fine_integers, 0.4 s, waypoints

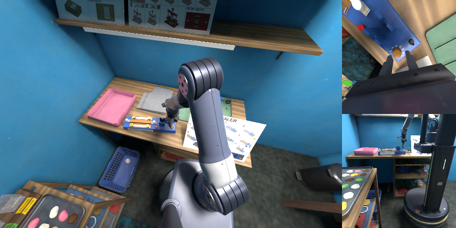R 401 262 887, 1 0 -100, 95 -30 1, 37. Base. Head 14 56. Camera 9 172 1605, 54 13 -83, 24 -97 0
40098,26186,88696,25356,18511,159,3685,0,0,0,2454,9770

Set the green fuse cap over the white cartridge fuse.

48121,25064,90683,18196,25536,82,3685,-1,-1,1,2445,9769
